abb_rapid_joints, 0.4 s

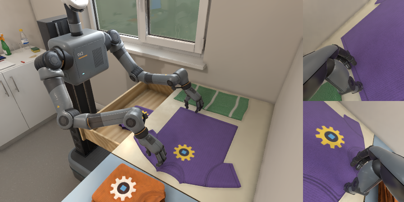R joints 27 19 -22 87 12 -72 29, 667 -182 164, -1 0 -100, 100 0 -1, 47, tips 17 15 124, 26 78 125, 6 79 125, -15 79 121. L joints 24 15 -8 87 10 -73 14, 666 253 168, -1 0 -100, -100 0 1, 46, tips 17 -15 124, 26 -78 125, 6 -78 124, -15 -79 121. Torso joints 602. Base. Camera 998 -703 911, -45 69 -57, 84 54 -2
T_ROB_R: MoveAbsJ [27.4,19.5,-22.2,86.9,11.8,-71.7,29.3], vmax, fine, tool0;
T_ROB_R: g_MoveTo 47.1;
T_ROB_R: Set_thumb [17.1,14.9,123.9];
T_ROB_R: Set_index [26.4,78.4,124.9];
T_ROB_R: Set_middle [5.6,78.6,124.7];
T_ROB_R: Set_ring [-15.4,78.7,121.2];
T_ROB_L: MoveAbsJ [24.5,15.1,-7.5,86.9,10.4,-72.5,14.3], vmax, fine, tool0;
T_ROB_L: g_MoveTo 46.5;
T_ROB_L: Set_thumb [16.8,-15.3,123.6];
T_ROB_L: Set_index [26.4,-78.4,124.9];
T_ROB_L: Set_middle [5.6,-78.2,124.3];
T_ROB_L: Set_ring [-15.4,-78.7,120.7];
Set_torso [602.4];
Set_base [0.0,0.0,0.0];

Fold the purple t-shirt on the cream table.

T_ROB_R: MoveAbsJ [27.1,19.2,-22.5,85.8,11.3,-70.2,29.5], vmax, fine, tool0;
T_ROB_R: Set_thumb [17.2,14.7,123.9];
T_ROB_R: Set_index [26.2,78.6,124.9];
T_ROB_R: Set_middle [5.6,78.9,124.7];
T_ROB_R: Set_ring [-15.7,78.2,121.2];
T_ROB_L: MoveAbsJ [24.1,14.9,-7.8,85.8,10.1,-70.9,14.3], vmax, fine, tool0;
T_ROB_L: g_MoveTo 46.7;
T_ROB_L: Set_thumb [16.9,-15.1,123.6];
T_ROB_L: Set_index [26.1,-78.6,124.9];
T_ROB_L: Set_ring [-15.2,-78.8,120.7];
